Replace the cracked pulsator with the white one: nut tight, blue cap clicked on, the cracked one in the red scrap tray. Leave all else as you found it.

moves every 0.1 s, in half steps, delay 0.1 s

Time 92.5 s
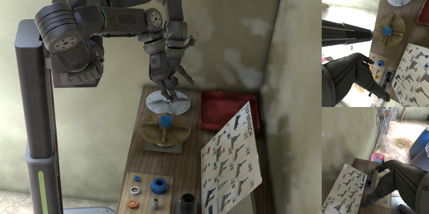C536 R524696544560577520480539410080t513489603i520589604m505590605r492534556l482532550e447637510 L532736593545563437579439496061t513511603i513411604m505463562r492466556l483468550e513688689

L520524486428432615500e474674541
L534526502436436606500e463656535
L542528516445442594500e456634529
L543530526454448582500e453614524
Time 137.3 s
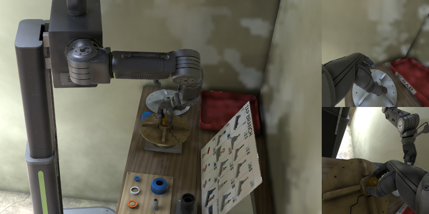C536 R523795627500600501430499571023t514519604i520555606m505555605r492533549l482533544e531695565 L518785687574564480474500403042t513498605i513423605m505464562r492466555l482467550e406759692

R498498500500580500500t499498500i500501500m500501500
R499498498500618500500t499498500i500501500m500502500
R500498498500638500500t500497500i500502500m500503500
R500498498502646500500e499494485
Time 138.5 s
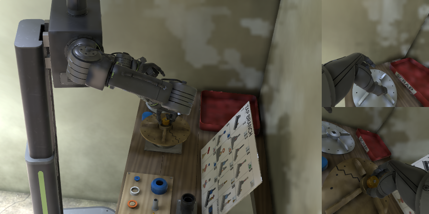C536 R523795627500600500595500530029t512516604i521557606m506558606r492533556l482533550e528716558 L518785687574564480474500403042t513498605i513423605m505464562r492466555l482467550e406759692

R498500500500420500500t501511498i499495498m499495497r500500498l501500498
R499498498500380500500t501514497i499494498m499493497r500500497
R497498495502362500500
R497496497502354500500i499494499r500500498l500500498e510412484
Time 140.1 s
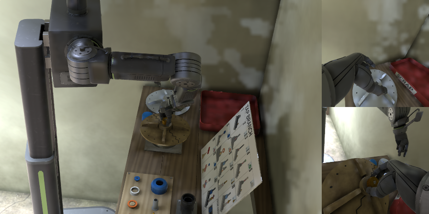C536 R523795627500600500476500597028t514517604i520557605m505558605r492533551l482533545e531693560 L518785687574564480474500403042t513498605i513423605m505464562r492466555l482467550e406759692

R500498498502646500500t500498500e498536465
R499500496500646500500t500499500e492590445
R496502491498646501500e482632445
R496502489496646501500t499502500i500495500m501495500r499500505l500500505e475644476
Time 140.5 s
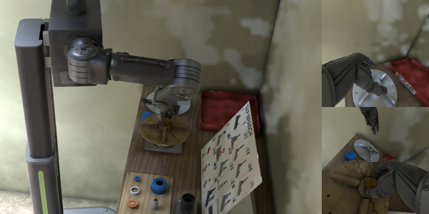C536 R524795628500600502556498583032t514514604i520558605m505560605r492533551l482533545e530703553 L517785687574564480474500403042t513498605i513423605m505464562r492466555l482467550e406758692

R496502491496646501500e477620521
R495500495496614499500i500495500m500495500e491558555
R494500499498554500500t499503500i499499500m500499500
R496500499500484498500t500508499i499497499m500497499r500501499l501500499e509468512
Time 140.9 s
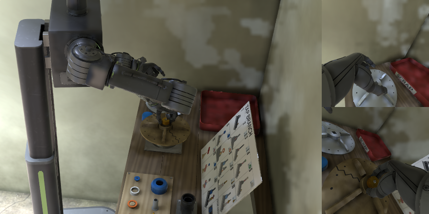C536 R523795627500600500595500531028t513516605i521556606m505557606r491533556l482533550e528716558 L518785687574564480474500403042t513498605i513423605m505464562r492466555l482467550e406758692

R499500498500420500500t500512498i498494498m500495497r500500497l501500498
R497498497500380500500t501512497i499494498m500494497
R497498497500362500500t501512497i499492498m500492497l501500498
R496498499500354500500t500512497m500493498r500500498l500500498
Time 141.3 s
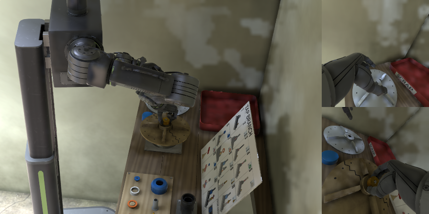C536 R523795627500600500566500575022t514521604i520555605m505556605r491533553l482533548e530706553 L518785686574564480474500403042t513498605i513423605m505464562r492466555l482467550e406758692

R498496500502352500500r500500498
R498496500502352500500r500500498l500500498
R499496498502352500500r500500498
R498496500502352500500e501466576
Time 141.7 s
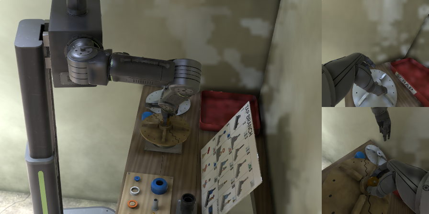C536 R523795627501600501490499599022t514520604i520554605m505555605r492533551l482533546e531694558 L518785686574564480474500403042t513498605i513423605m505464562r492466555l482467550e406758692

R498496500500350500500t499513497r500501498l500501498e501506566
R499498498498376500500e498528545 Le502500500
R501498496496420499500i499495499m500497499r500501498
hold
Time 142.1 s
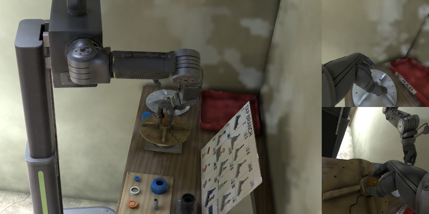C536 R523795627500600501427499568022t514520604i520554605m505555605r492534549l482534544e531695566 L518785687574564480474500403042t513498605i513423605m505464562r492466555l482467550e406758692

Ri499494498m500495498r500501499l500501499
hold
hold
R500500500500516500500t498508498i499495499m500496499r500501499e501506486
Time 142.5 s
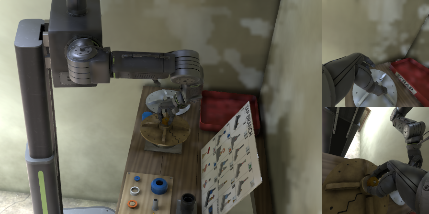C536 R523795627500600500423500564022t514520604i520554605m505555605r492535548l482535543e531696567 L518785687574564480474500403042t513498605i513423605m505464562r492466555l482467550e406758692

R500500498500536500500t499503500i500498500m500499500r500500499e501502467
R500500498500574500500t500499500i500501500m500501500r500499500
R500500500500608500500t501499500m500501500r500499501
R498500500500634500500t501498500i499502500m500502500
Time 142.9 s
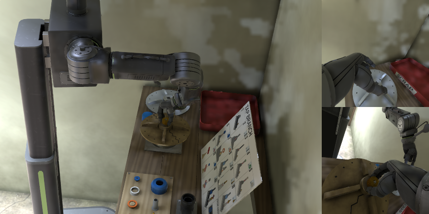C536 R523795627500600500449500586025t513518604i521556606m505556605r492534548l482535543e531695562 L518785687574564480474500403042t513498605i513423605m505464562r492466555l482467550e406758692

R498500500502644500500t501498500i499502500m500503500
R499498498502646499500t501497500i500503500m500504500e500514475
R497500497500646498500e496564454
R495500495498646500500m500501500e486618435
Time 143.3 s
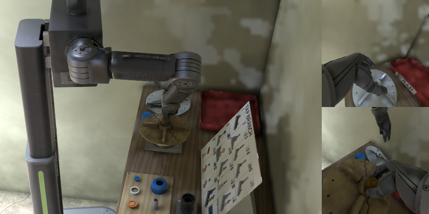C536 R524795628500600502528498596032t514514605i520558606m505560605r492534548l482535543e531696557 L518785687574564480474500403042t513498605i513423605m505464562r492466555l482467550e406758692

R496502489496646501500t499502500i500496500m500497500r500499507l501498507
R497502487497646503500t499502500i500494500m500495500
R496502491498636501500m500495500r500500506e483588547
R495500497498586500500i500498500m500495500e496534554
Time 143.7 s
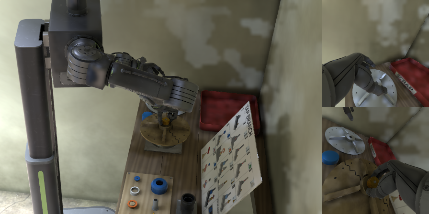C536 R524795627499600500589500545028t513515605i521556606m505557606r492533555l482533550e528716554 L518785686574565480474500403042t513498605i513423605m505464562r492466555l482467550e406758692

R494500499499520498500t500505499i499496498m500498499
R496498499500448498500t500510498i498494498m500496498r500500498l500500498
R497496497500398500500t501514497i498492497m499494497
R497494497500368500500r500500497e512418456
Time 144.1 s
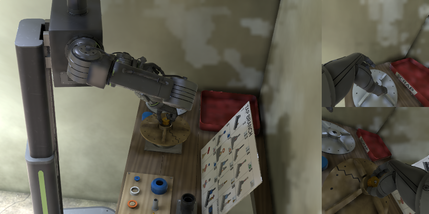C536 R524796627500600500585500552023t514520604i520555605m505556605r492534554l482533549e529712555 L518785687574564480474500403042t513498605i513423605m505464562r492466555l482467550e406759692

R497492497500356500500t500511498i499491498m500494498l501500498
R496492499502352500500r500500498e511402507
R498490500502350500500t499510498r500500498l501500498e509406541
R499490498502350500500t499511498r500500498l500500498
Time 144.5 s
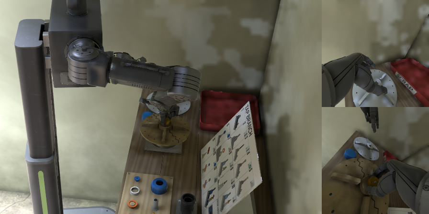C536 R523795627500600500521500598022t514519604i520554606m505555605r492534551l483533547e531698554 L518785687574564480474500403042t513498605i513423605m505464562r492466555l482467550e406758692

R499490498502350500500
R499490498500350500500t499513497i499493498r500500498l500500498e500482572
R499490498500358500500e500514555
R501492496498396500500t498513497m500497499r500501498l500501498e500520535
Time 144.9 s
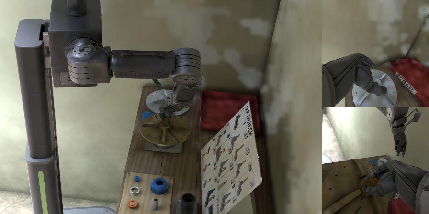C536 R523795627500600502442498582022t515518605i520553606m506554605r492534549l482533544e531693565 L518785686574564480474500403042t513498605i513423605m505464562r492466555l482467550e406759692

Re500516518
R501494496498476500500
hold
R500494498r499501499l500501499
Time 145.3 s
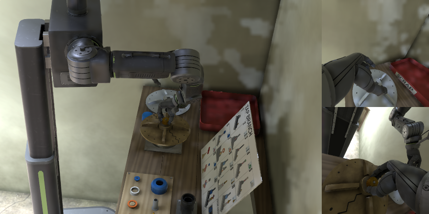C536 R523794627500600501424499565022t514520605i520554606m506555605r492534548l482534543e531695567 L517785687574564480474500403042t513498605i513423605m505464562r492466555l482467550e406759692

hold
R500494500500506500500t499506499i499496499m500497499
R500496500500522500500t500499500i500499500m500499500r501499501l500499501e500498482
R500498500500552500500i500501500m500501500e501500459
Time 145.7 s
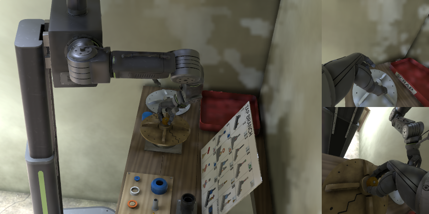C536 R523794627500600500426499568024t513519605i520555606m506556606r492535547l482535543e531695566 L518785687574564480474500403042t513498605i513423605m505464562r492466555l482467550e406759692

R500500500500590500500t500498500i500501500m500501500
R499500498500622500500t500498500i500502500m500502500
R497500497500638500500t500497500i500503500m500503500
R499500498500644498500t500497500i499507500m500505500r500500502l500500501e500494484
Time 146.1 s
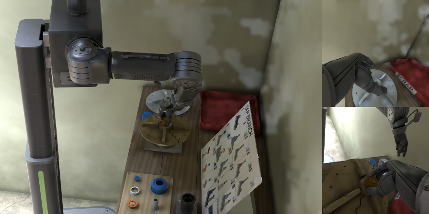C536 R523795627499600500477499597029t513516605i521557606m506558606r492534548l482534544e531692560 L518785687574564480474500403042t513498605i513423605m505464562r492466555l482467550e406758692

R499502498500646498500t500499500i499505500r499501504l500500503e498542463
R499504496500646500500t500501500i499503499r499500504l500499502e492598439
R498506491498646500500i500500499l501499505e481640438
R496506489496646501500i500492500m499494500r500499504
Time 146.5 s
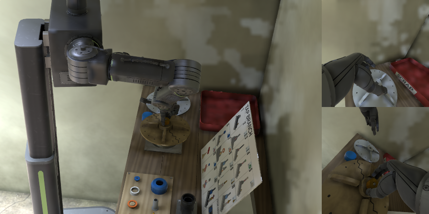C536 R524795628500600502556498583034t513515605i520562605m506562606r492534552l482533547e530703553 L517785687574564480474500403042t513498605i513423605m505464562r492466555l482467550e406758692

R496504489496646501500t500502500i500495500e476620523
R495502495498622500500i500494500m500494500e489562563
R496500499499578498500t500502499m500499499l500500501
Rt500506499i500495499m500497499l499500500
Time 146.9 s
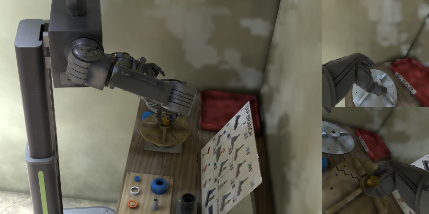C536 R524795627500600500596500526027t513517605i520557606m505558606r492533555l482533550e528717558 L518785687574564480474500403042t513498605i513423605m505464562r492466555l482467550e406759692

R496498499t500510498i499493498m500495498r500500498l500500498
R497496497t501513498i499492498m500493498
R497494497r500500497
R497494497500492500500t500511497i499491497m499492497l501501498e504486499
